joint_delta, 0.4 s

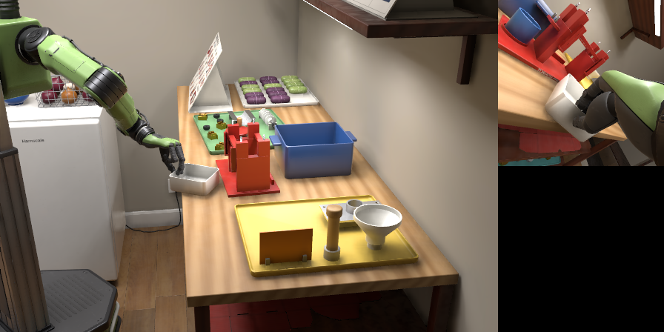R joints -52 81 128 -102 122, 249 -536 42, -8 -49 -87, 37 -82 44, 0, tips 15 38 124, 24 53 125, 6 53 126, -10 40 64. Torso joints 720. Base. Camera -766 -1783 763, 67 62 -40, 68 -74 -1

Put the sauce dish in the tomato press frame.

R494524519451516500t502513495i499495498m500492496r500500496 B500500500
